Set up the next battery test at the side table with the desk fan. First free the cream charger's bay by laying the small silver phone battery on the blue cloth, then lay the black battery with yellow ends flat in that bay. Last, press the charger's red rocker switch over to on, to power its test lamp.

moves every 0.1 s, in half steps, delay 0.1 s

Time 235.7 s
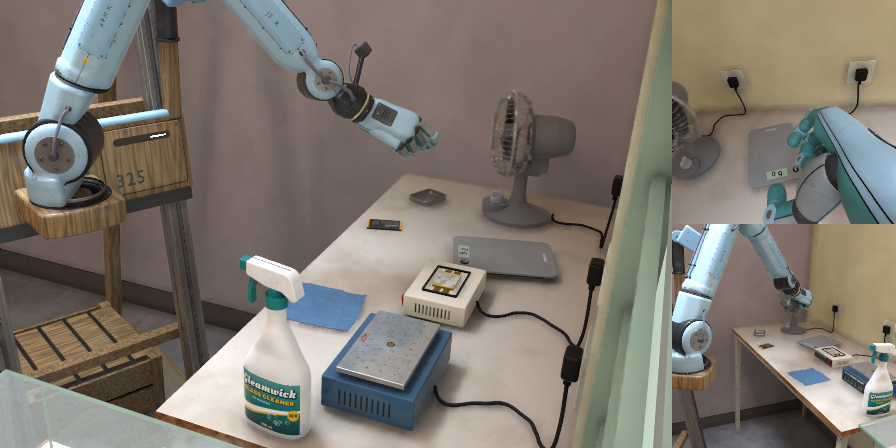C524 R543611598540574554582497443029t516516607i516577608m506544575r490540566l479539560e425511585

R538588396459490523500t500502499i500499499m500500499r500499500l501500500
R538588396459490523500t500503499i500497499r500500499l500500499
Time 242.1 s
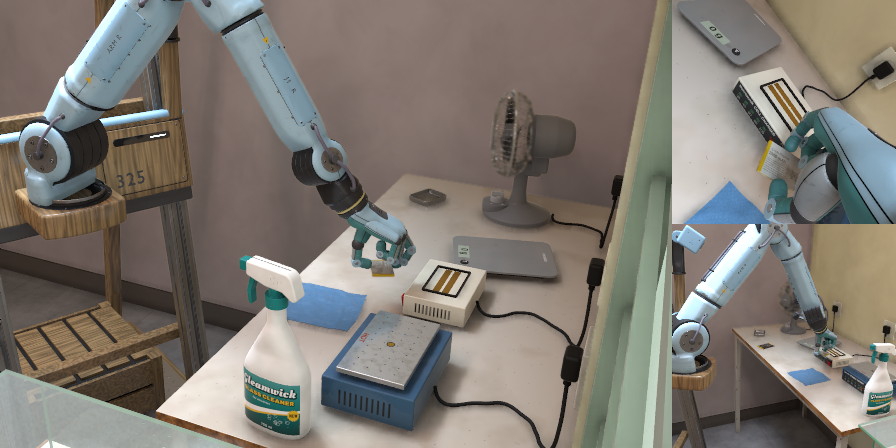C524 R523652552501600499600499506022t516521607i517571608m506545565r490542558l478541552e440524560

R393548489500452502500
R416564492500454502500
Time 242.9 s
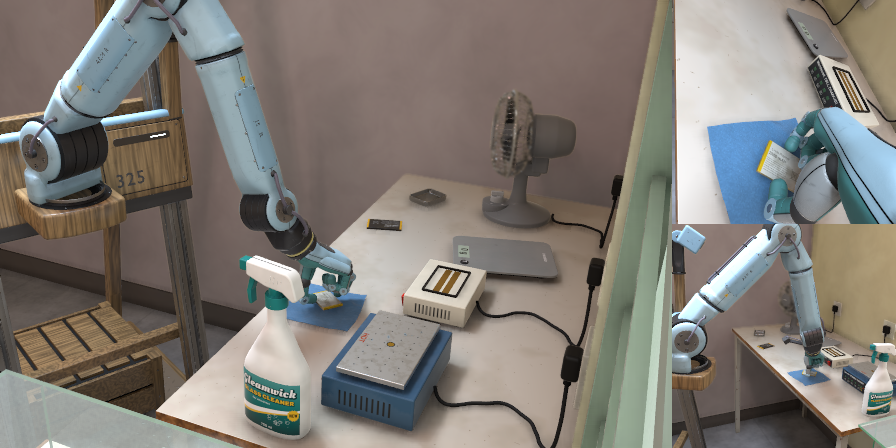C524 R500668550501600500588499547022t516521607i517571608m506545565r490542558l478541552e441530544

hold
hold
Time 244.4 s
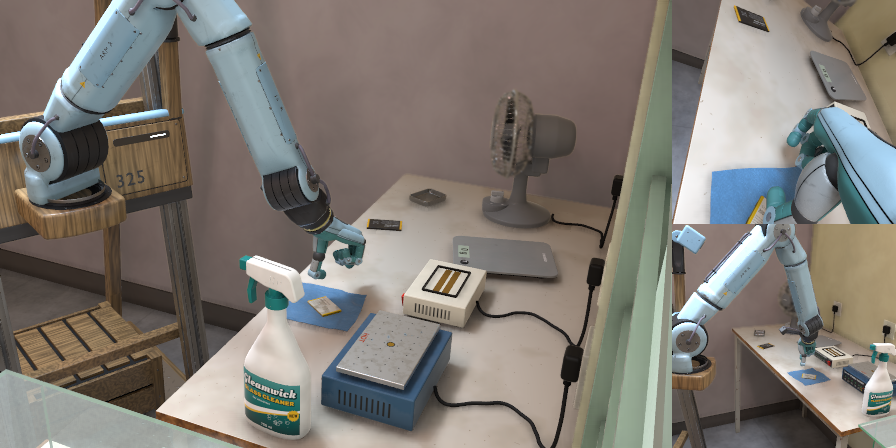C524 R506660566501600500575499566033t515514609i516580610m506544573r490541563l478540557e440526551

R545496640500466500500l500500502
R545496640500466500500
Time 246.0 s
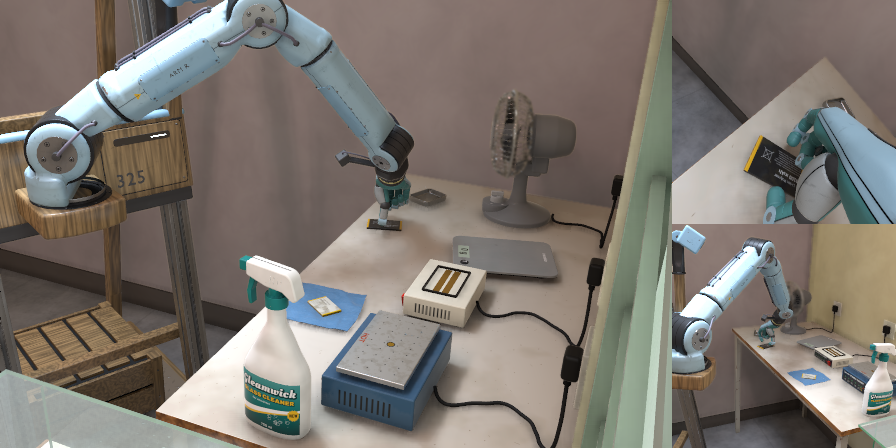C524 R532667642500600500513500599033t515514609i516580610m506544574r490540566l478540559e467548594

hold
hold
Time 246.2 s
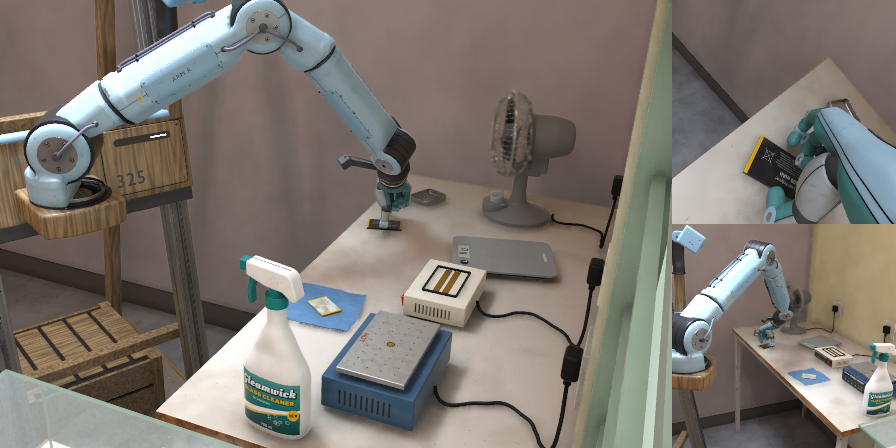C524 R533669643500600500512500599033t515514609i516580610m506544574r490540566l478540559e468550595

hold
R496498501
R496500501
R496504501
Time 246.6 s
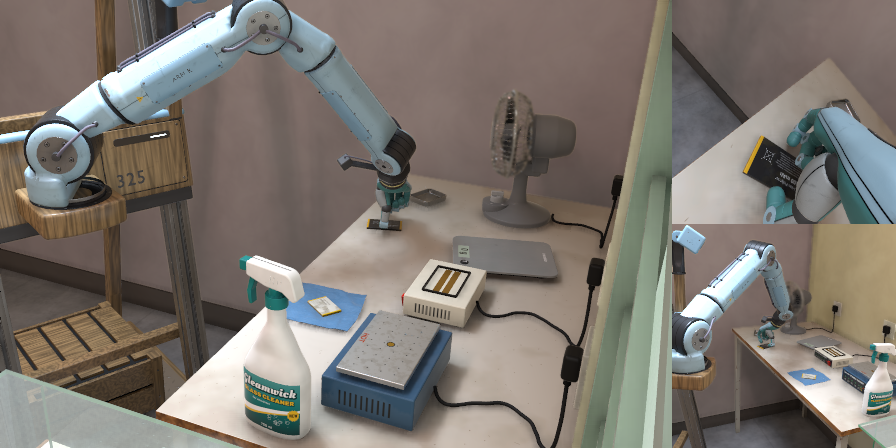C524 R533669643500600500512500599033t515514609i516580610m506544574r490540566l478540559e468551595

R496506501
R496508501
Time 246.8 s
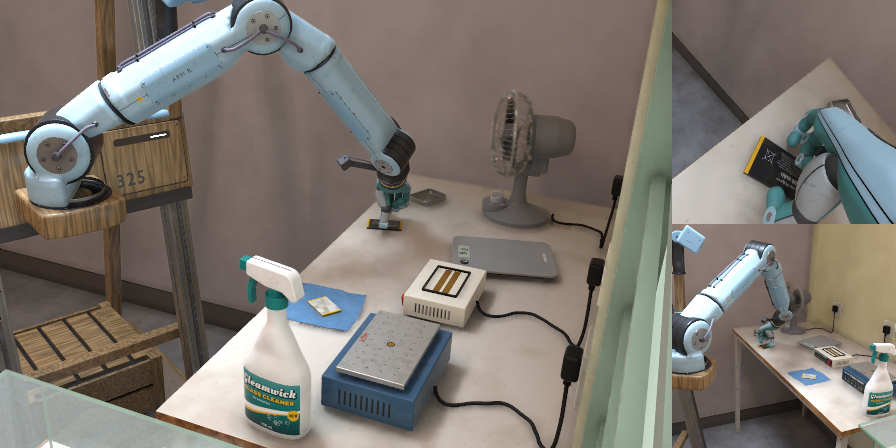C524 R532669643500600500512500599033t515514609i516580610m506544574r490540566l478540559e468551595

R498510500
R498510500
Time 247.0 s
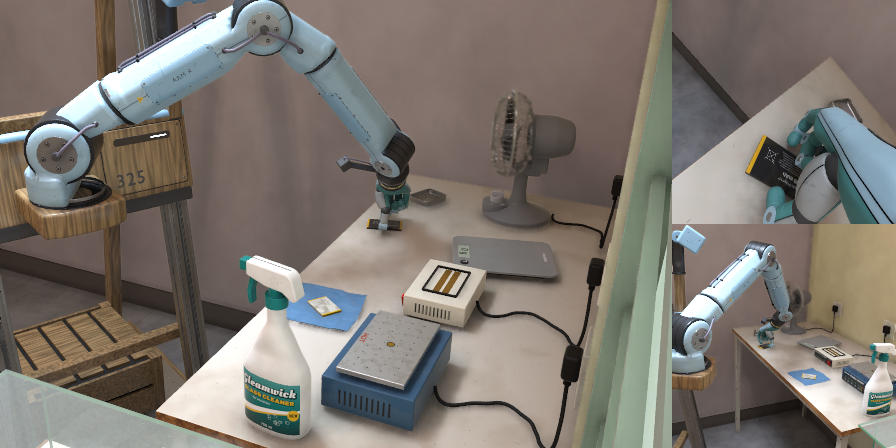C524 R532670643500600500512500599033t515514609i516580610m506544574r490540566l478540559e468551594

R498510500
R498508500
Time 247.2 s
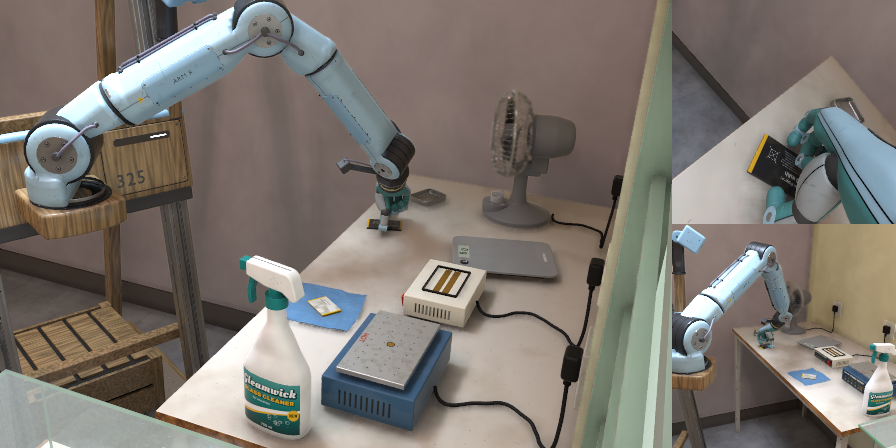C524 R532671643500600500512500599033t515514609i516580610m506544574r490540566l478540559e469552594

R498510500
R498498500i499500500
hold
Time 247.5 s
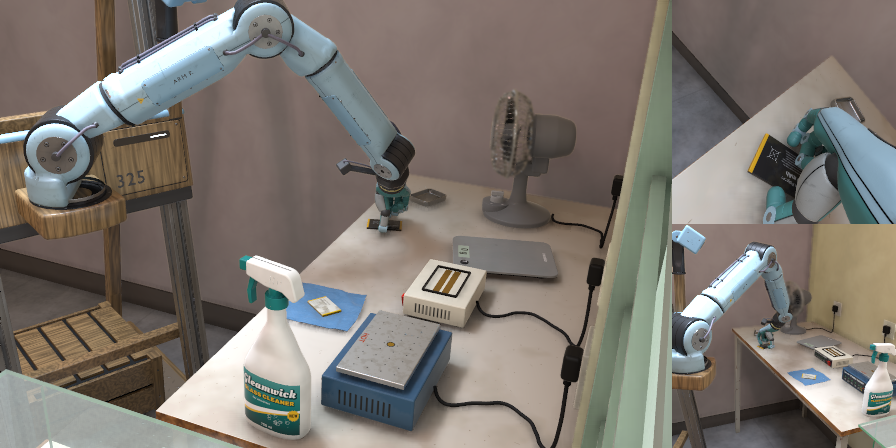C524 R532671643500600501512499599033t515514608i516580609m506544574r490540566l478540559e469552594

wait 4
R498500498t501502498i501498498
R498504498t501505498i501495498
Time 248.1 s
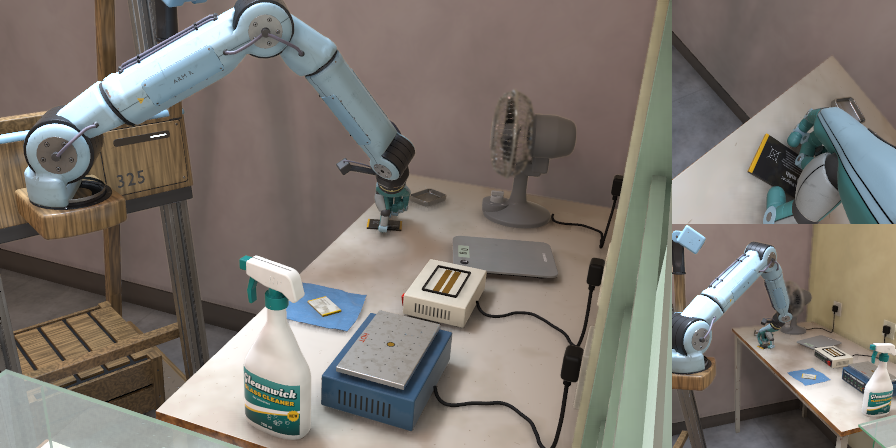C524 R532671643500600500512500599033t515514609i515579609m506544574r490540566l478540559e469552595

hold
R498502500t500505499i500496500
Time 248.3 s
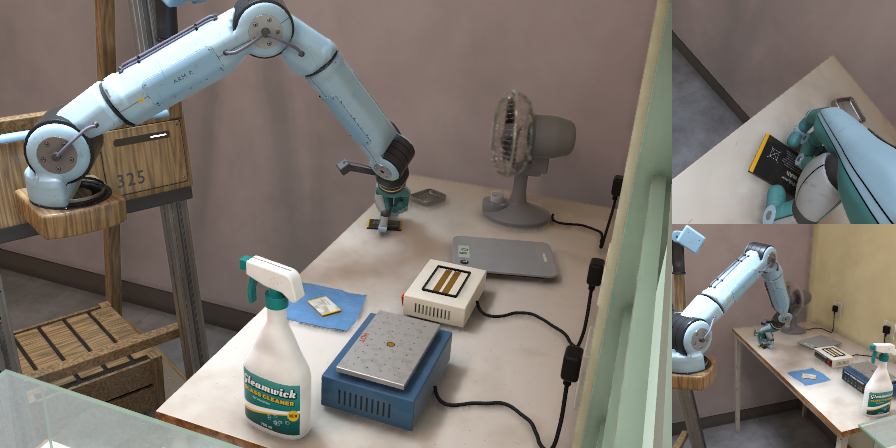C524 R532672643500600500512500599030t516516607i516577608m506544574r490540566l478540559e469552594

Rt500502500i500498500
Rt500504500i500496499m500500498r500500498l501500498
Rm500500497r500500497
Rt501505499i501495499m500500497r500500497l501500497
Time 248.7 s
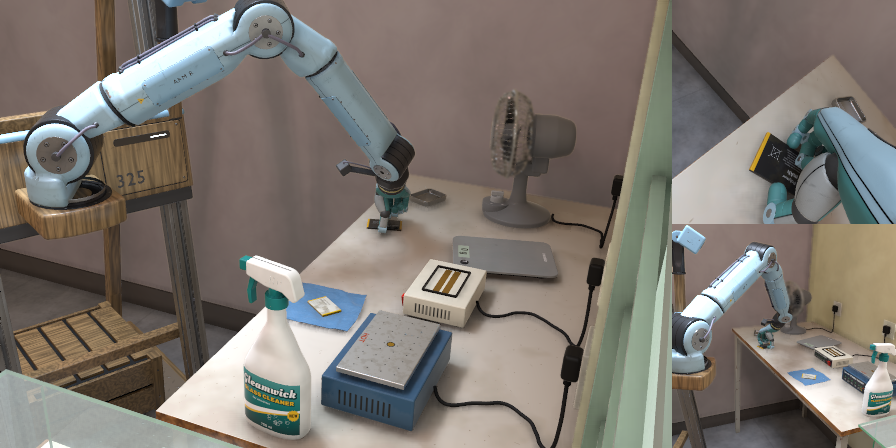C524 R532672643500600500512500599028t516517607i516576608m506544573r490540565l478540559e469552594

Rm500500497r500500497
Rm500500497r500500497l500500498
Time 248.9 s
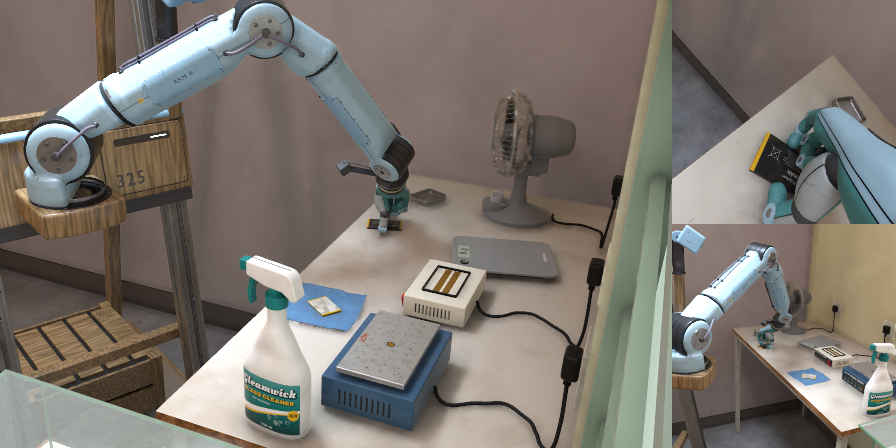C524 R532672643500600500512500599028t516518607i516576607m506544571r490540563l479540556e469552594

hold
R498490500502504500500t500504499m500500497r500501498l500501498
R500478498502510500500
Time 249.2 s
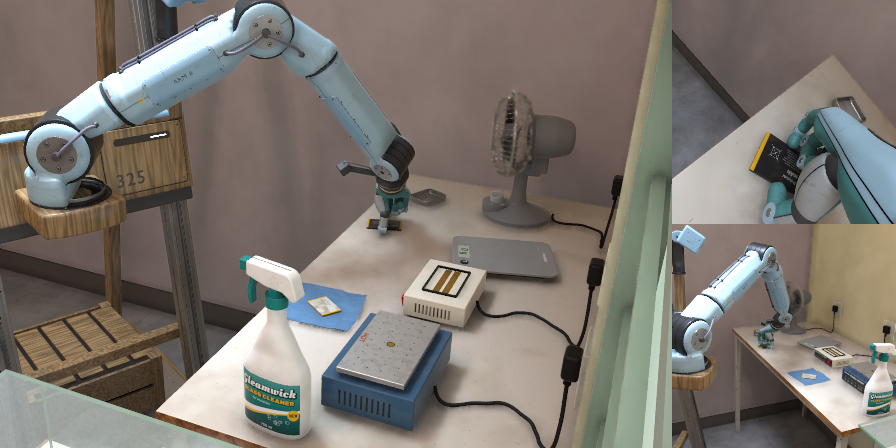C524 R532672643500600500512500599028t516518607i516576607m506544569r490540561l479540555e469552594

R501456494500520500500
R502438488500530498500
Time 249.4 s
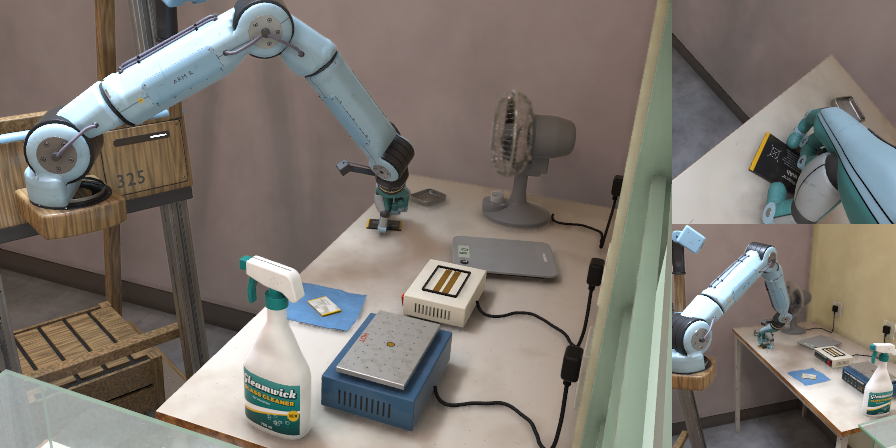C524 R532671643500600501514499599027t516518607i516576608m506544567r490541560l479541554e469552594

R503424479500540500500t500505499i501494498m500500499r500501498l500500499
R505420471500546500500t500506499i501493498m500501498l500501498
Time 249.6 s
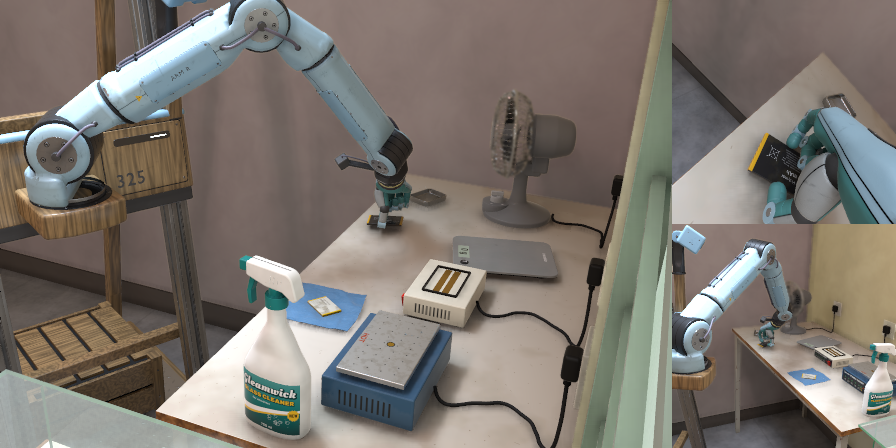C524 R533667642500600501520499598027t516518607i516576608m506544566r490541560l479541554e467548594

R510424460500550500500
R514432449500550500500m500501498r500501498
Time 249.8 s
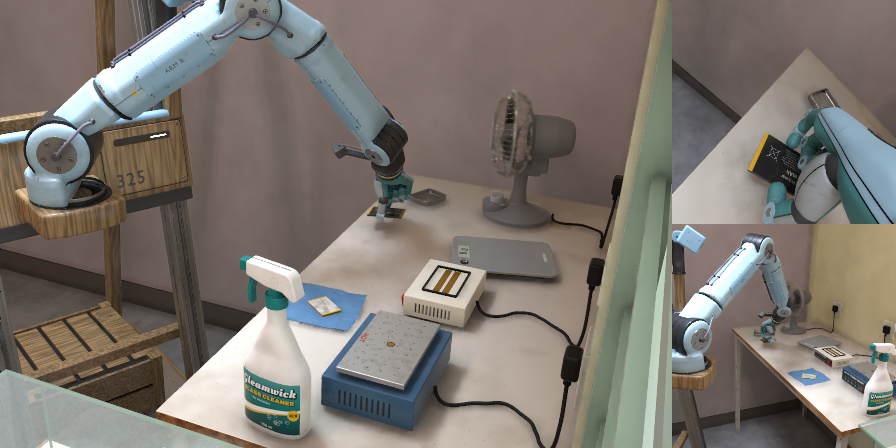C524 R533661640500600501532499595027t516518607i517576608m506544565r490542558l478541553e463543593

R518446436500552500500
R520458426500552500500e467462473
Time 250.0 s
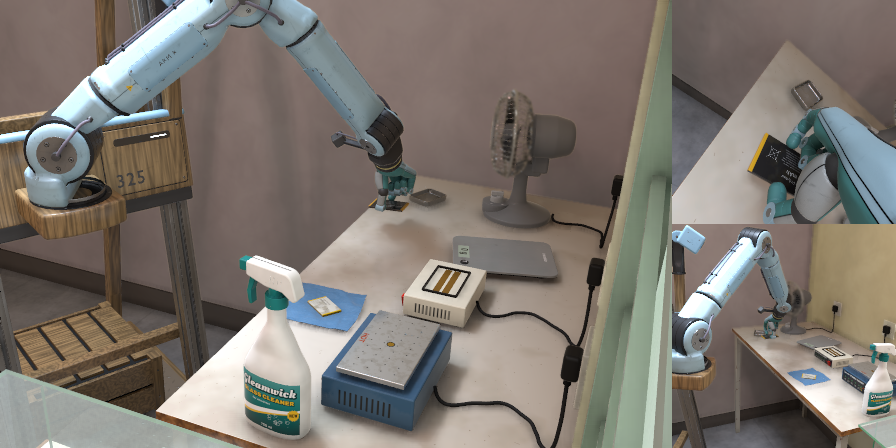C524 R534656637500600501544499590028t516518607i517576608m506545564r490542557l478542552e459538593

R523472415500552500500
R525484407500552500500
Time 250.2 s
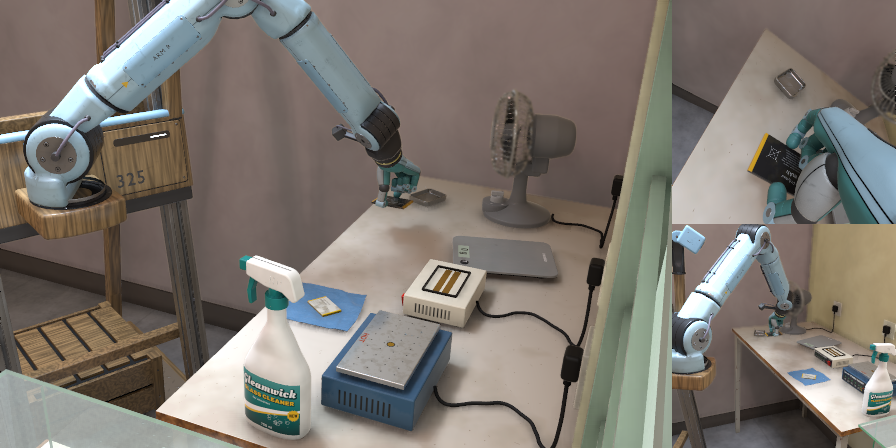C524 R535652631500600501556499583028t516518607i517576608m506545564r490542557l478542552e456535591

R526490402500552500500
R528496400498552500500
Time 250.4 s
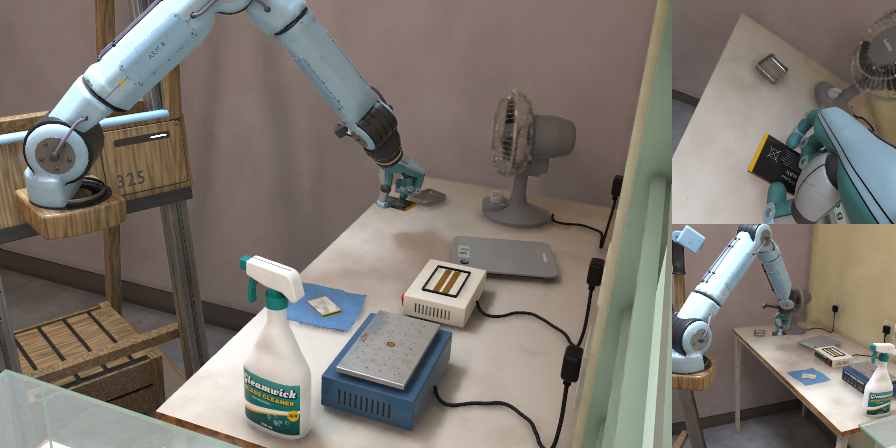C524 R537651624500600501567499574028t516518607i517576608m506545563r490542557l478542552e455533588

R530496398498552498500
R530496398498552498500
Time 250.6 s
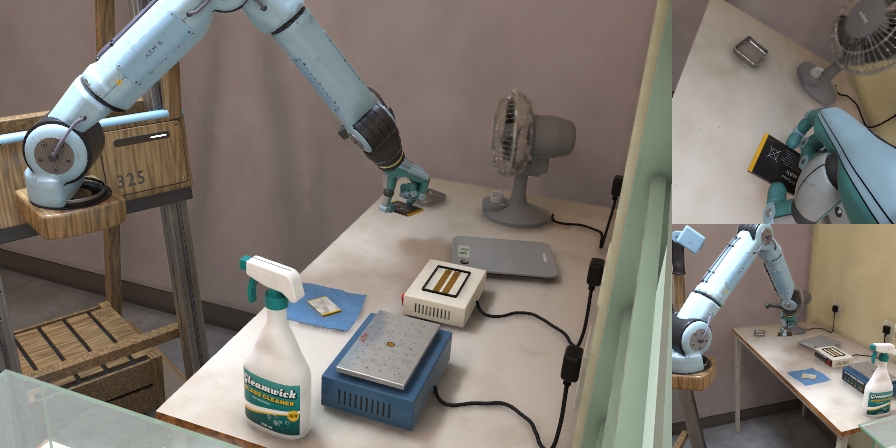C524 R540651616500600501577499564028t516518607i517576608m506545563r490542557l478542552e454532586

R529498396500552498500
R527498396500552500500
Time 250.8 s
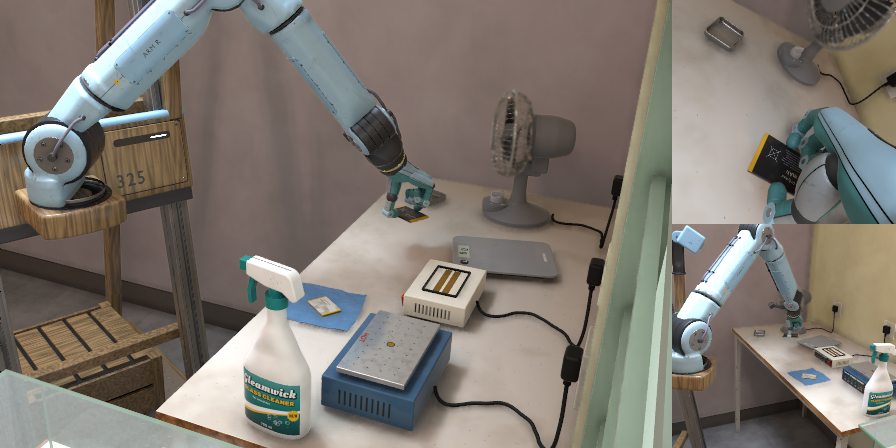C524 R542651609501600501585499552028t516518607i517576608m506545563r490542557l478542552e453531584

R527498396500552500500e503502479
R527498396500552500500
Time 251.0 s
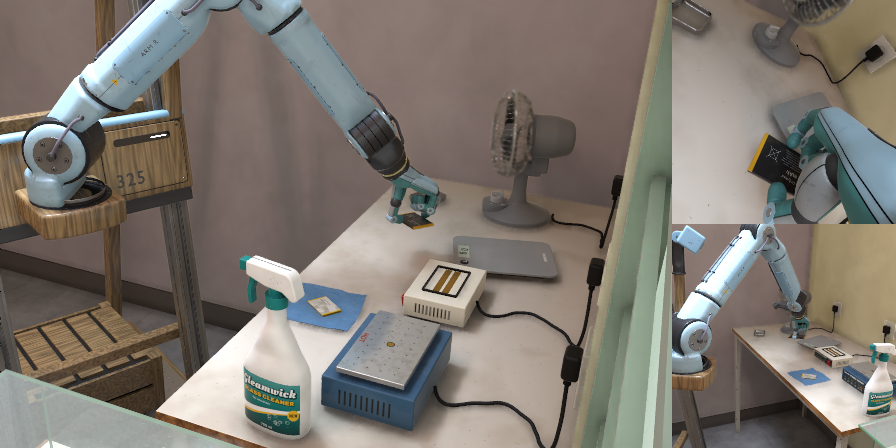C524 R544651600501600501592499540028t516518607i517576608m506545563r490542557l478542552e453531583

R529496396500552500500
R530496398500552500500
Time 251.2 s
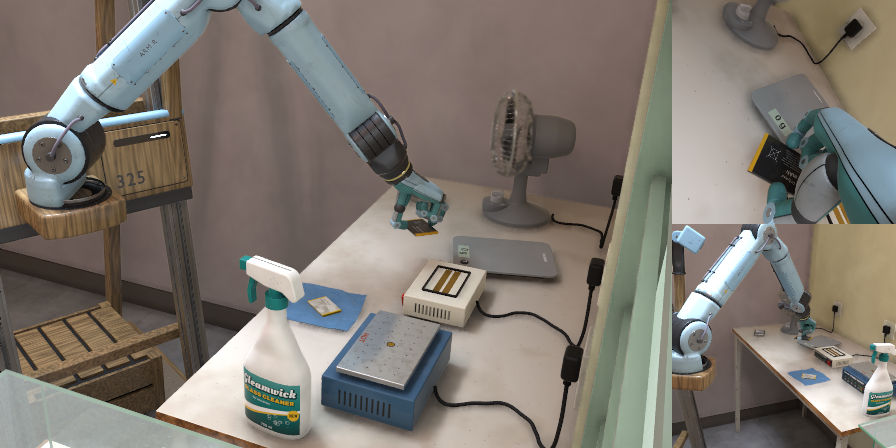C524 R546651592501600501596499527028t516518607i517576608m506545563r490542557l478542552e453531581

R530496398500552500500
R530498398498552500500
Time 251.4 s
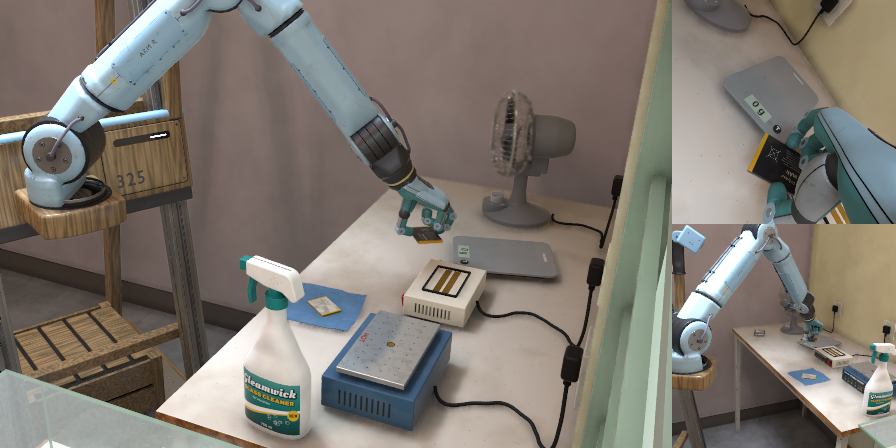C524 R549651584501600501599499513028t516518607i517576608m506545563r490542557l478542552e454532582

R530500398498552500500
R528502402498552498500
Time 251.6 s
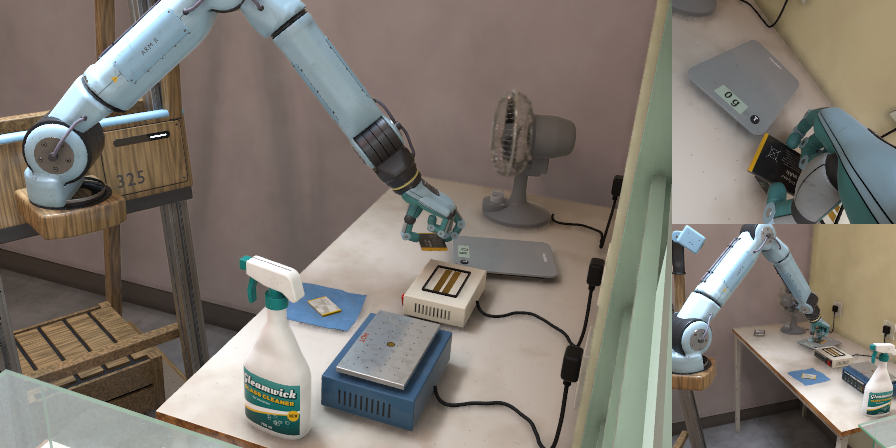C524 R551651576500600501600500499028t516518607i517576608m506545563r490542557l478542552e455533586

R526510413498550498500
R521522428500544498500
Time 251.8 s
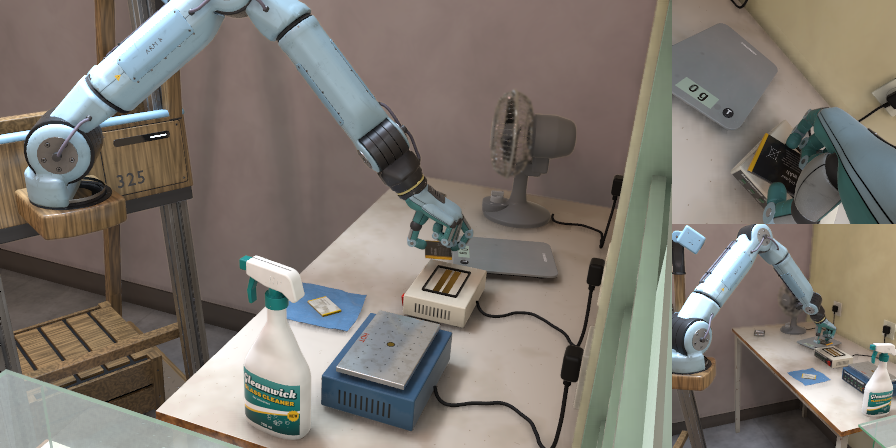C524 R553651568500600501599500485028t516518607i517576608m506545563r490542557l478542552e458536591

R516530449500536498500
R510528464498528498500
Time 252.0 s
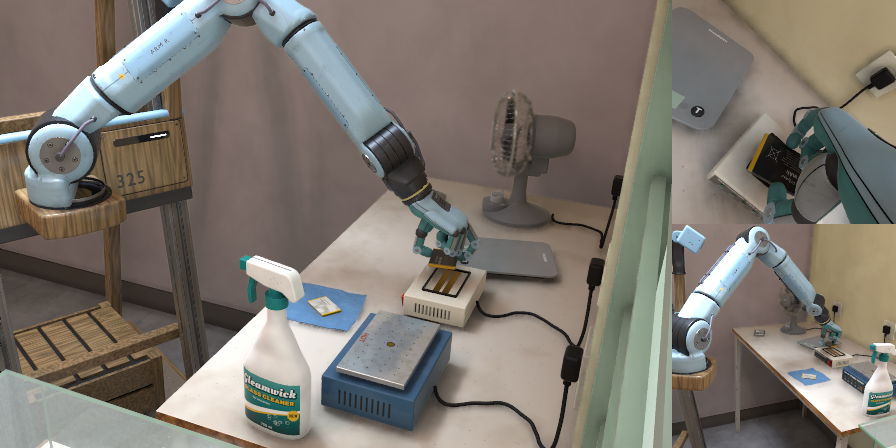C524 R555653561501600501596500472028t516518607i517576608m506545563r490542557l478542552e460540596

R505520481
hold
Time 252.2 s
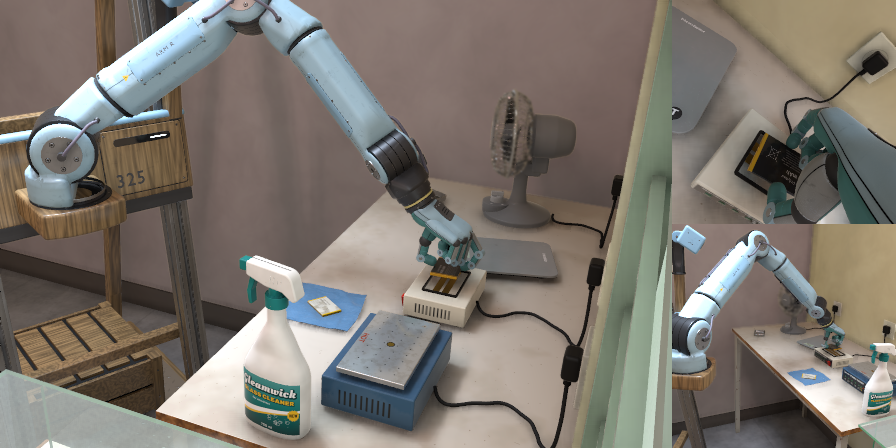C524 R556655558501600501593499464028t516518607i517576608m506545563r490542557l478542552e463544599

hold
R498496498500502500500
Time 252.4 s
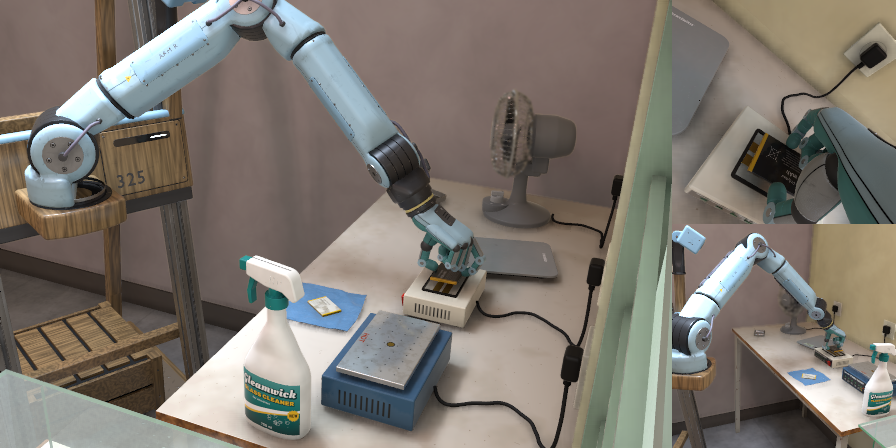C524 R557657557501600500592499461028t516518607i517576608m506545563r490542557l478542552e464546601

R498496500
hold
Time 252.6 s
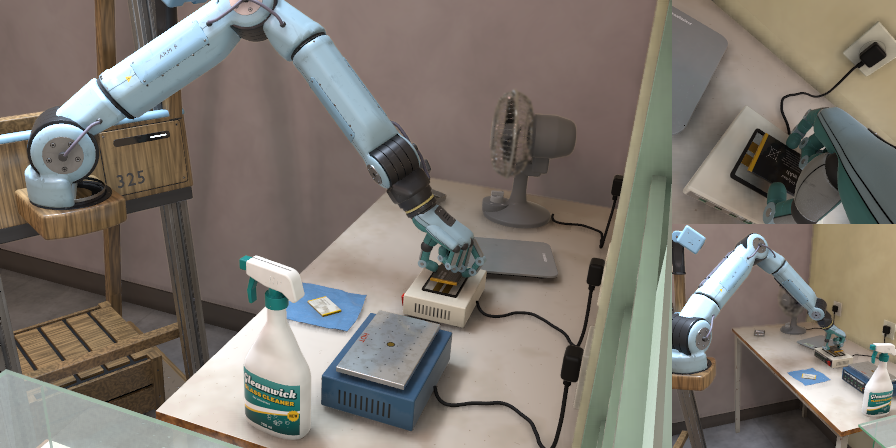C524 R557657557501600500592499461028t516518607i517576608m506545563r490542557l478542552e464546601

hold
hold
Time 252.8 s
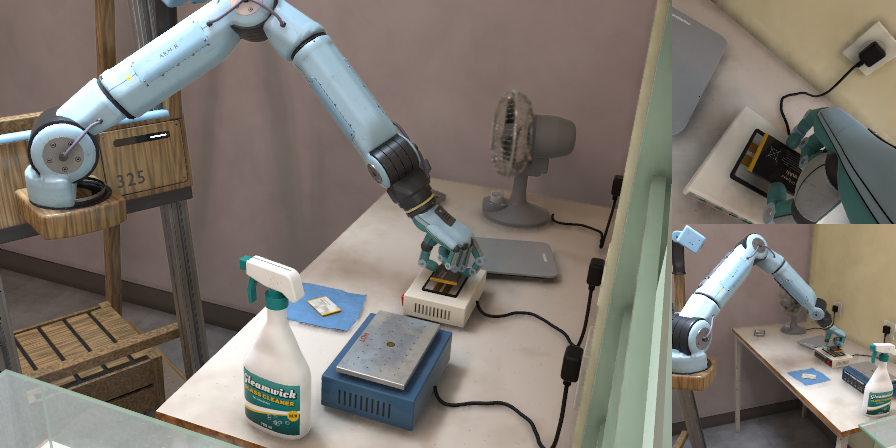C524 R557657557501600500592499460028t516518607i517576608m506545563r490542557l478542552e464546602

hold
R496500501
R496504501
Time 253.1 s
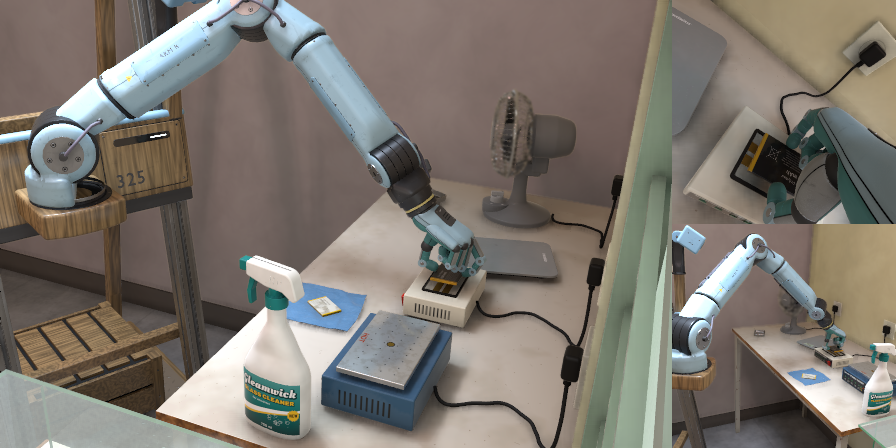C524 R557657557501600500592499460028t516518607i517576608m506545563r490542557l478542552e464546602

R496506501
R498508500
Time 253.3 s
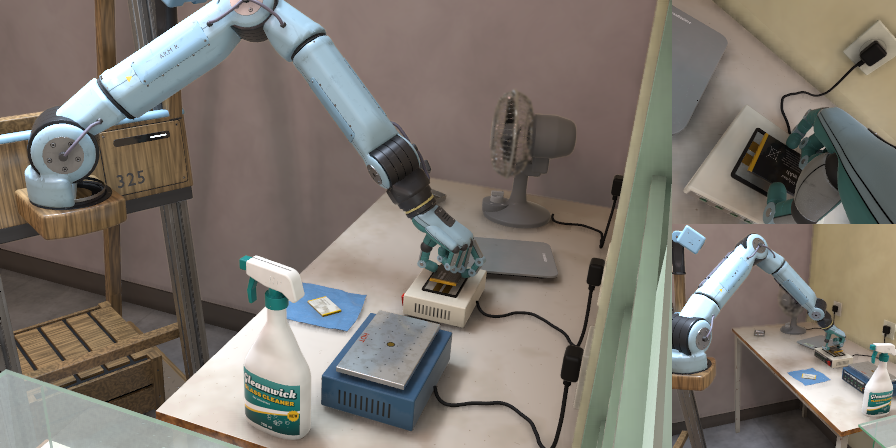C524 R556657557501600500592499460028t516518607i517576608m506545563r490542557l478542552e464546602

R498508500
R498508500
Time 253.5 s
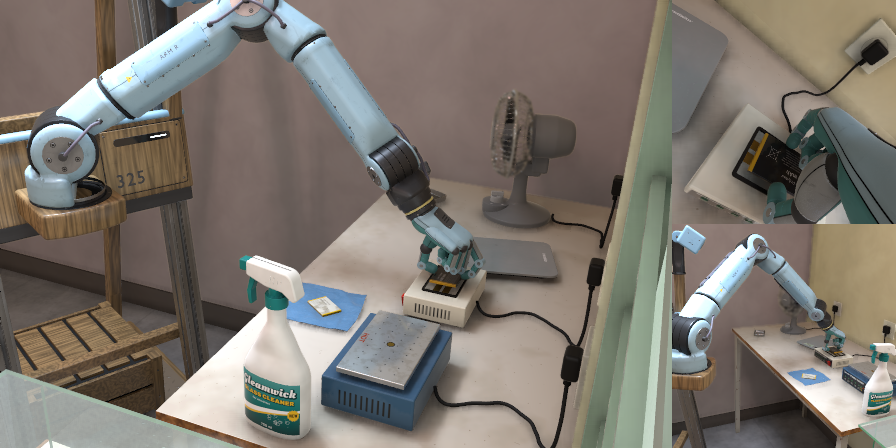C524 R556658557501600500592499460028t516518607i517576608m506545563r490542557l478542552e464547601

R498506500
R498506500
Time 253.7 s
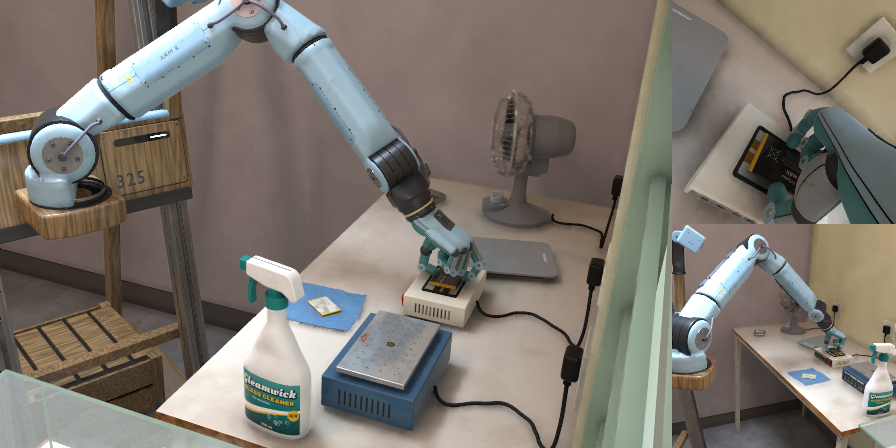C524 R556659557501600500592499460028t516518607i517576608m506545563r490542557l478542552e465547600

R498506500
R498506500
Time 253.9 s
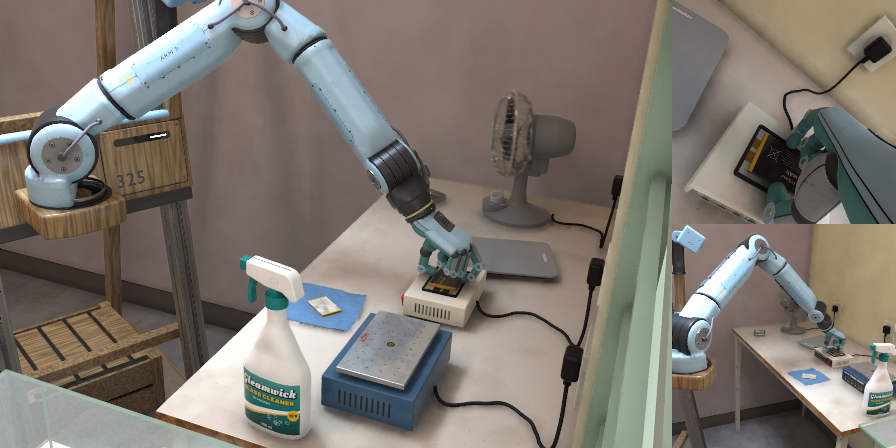C524 R556660557501600500592499460028t516518607i517576608m506545563r490542557l478542552e465547600

R498496500
hold
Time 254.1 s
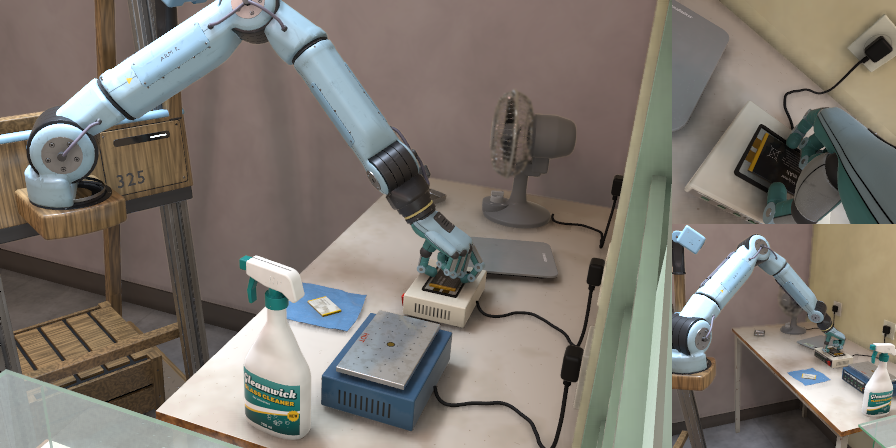C524 R556660557501600500592499460028t516518607i517576608m506545563r490542557l478542552e465547599

hold
hold
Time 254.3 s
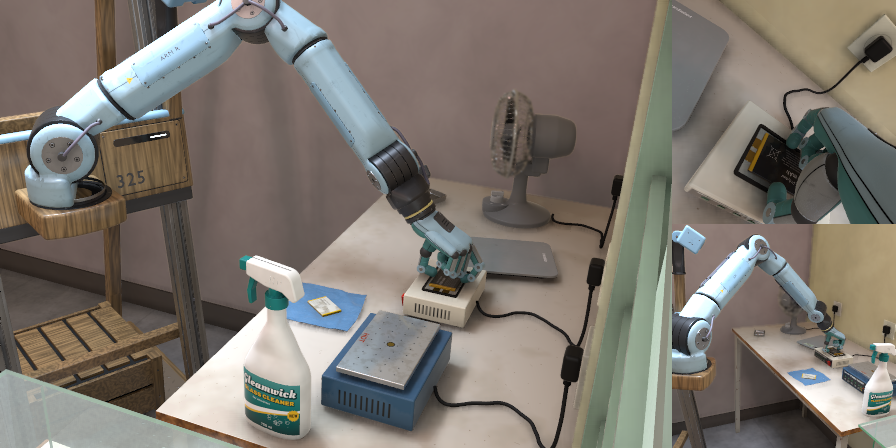C524 R556660557501600500592499460028t516518607i517576608m506545563r490542557l478542552e465547600

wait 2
Rt500505499i500495499m500500499
Rt500502500i500498500m500500499
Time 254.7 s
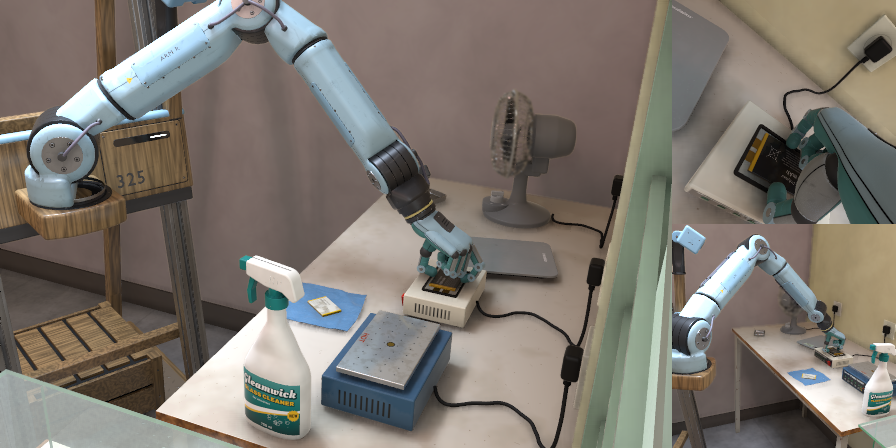C524 R556660557501600500592499460028t516518607i517576608m506545563r490542557l478542552e465547600

R498494502t500499500i500501500m500500501
R498492500m500500501
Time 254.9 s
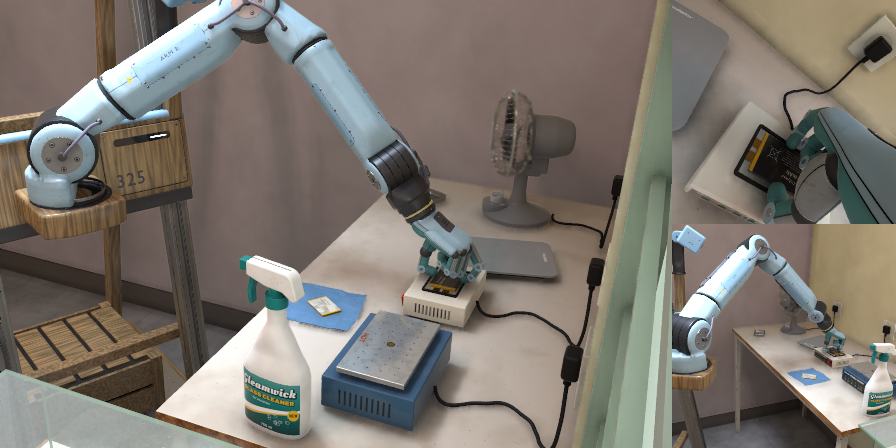C524 R556660557501600500592499460028t516518607i516576608m506545563r490542557l478542552e465547600

R498490502i500502500
R498488500t500498500i500502500m500499504r500499504l500499503
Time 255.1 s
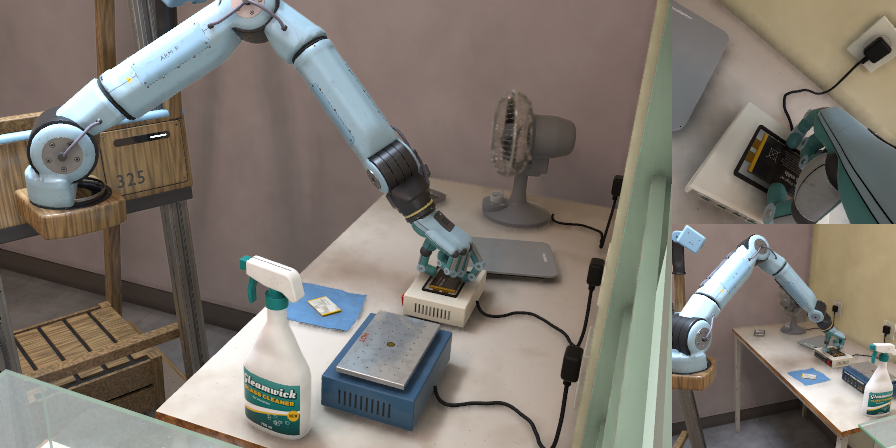C524 R556659557501600500592499460029t516517607i516577608m506545564r490542557l478542552e465547600

R498478498m500500506
R494466491500500498500m500500506l501497504
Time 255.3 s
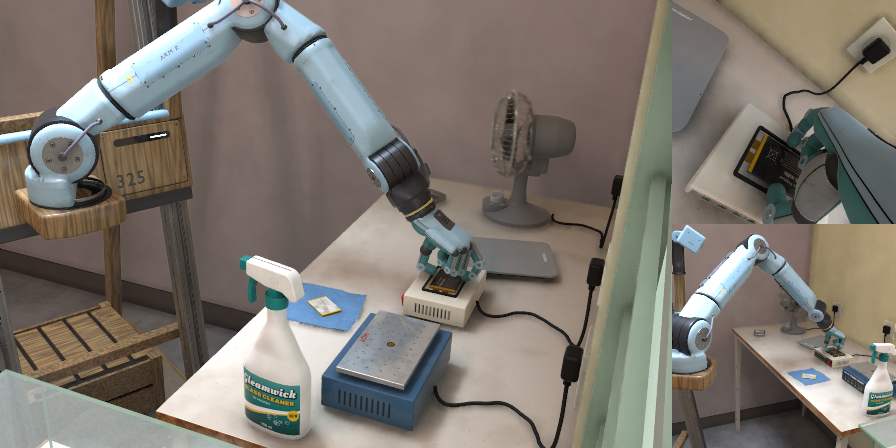C524 R556659557501600500592499460030t516516607i516578608m506545566r490542559l478541553e465547601

R486458476497500496500m500499505r500498504l501498503
R477456459497500494500m500499504l501499503
